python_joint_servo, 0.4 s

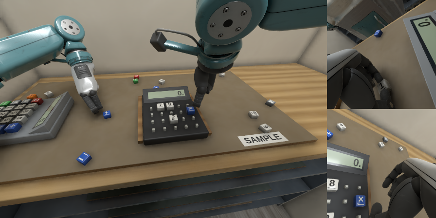R joints 154 24 -106 110 95 -90 107, 540 -97 941, -5 3 -100, 89 -46 -6, 22, tips 17 21 106, 17 73 108, 6 43 74. L joints 120 31 -88 60 130 -114 -106, 577 218 875, -1 0 -100, 83 56 -1, 8, tips 18 -29 107, 18 -61 109, 7 -43 74. Torso joints 85. Base. Head 0 40. Camera 264 0 1141, 76 0 -64, 0 -100 0
right.servo_j([2.682, 0.413, -1.845, 1.912, 1.659, -1.578, 1.871])
right.gripper.move(0.022)
right.move_thumb(0.017, 0.021, 0.106)
right.move_index(0.017, 0.073, 0.108)
right.move_middle(0.006, 0.043, 0.074)
left.servo_j([2.102, 0.544, -1.543, 1.044, 2.263, -1.982, -1.852])
left.gripper.move(0.008)
left.move_thumb(0.018, -0.029, 0.107)
left.move_index(0.018, -0.061, 0.109)
left.move_middle(0.007, -0.043, 0.074)
torso.move(0.085)
base.move(0.000, 0.000, 0.000)
head.move(0.000, 0.700)

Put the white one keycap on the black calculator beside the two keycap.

right.servo_j([2.731, 0.496, -2.032, 1.853, 1.769, -1.822, 2.319])
right.gripper.move(0.021)
right.move_thumb(0.016, 0.022, 0.106)
right.move_index(0.017, 0.072, 0.108)
left.servo_j([2.108, 0.546, -1.541, 1.049, 2.268, -1.980, -1.837])
left.gripper.move(0.000)
left.move_thumb(0.018, -0.032, 0.105)
left.move_index(0.019, -0.057, 0.106)
left.move_middle(0.007, -0.043, 0.071)
head.move(-0.001, 0.701)
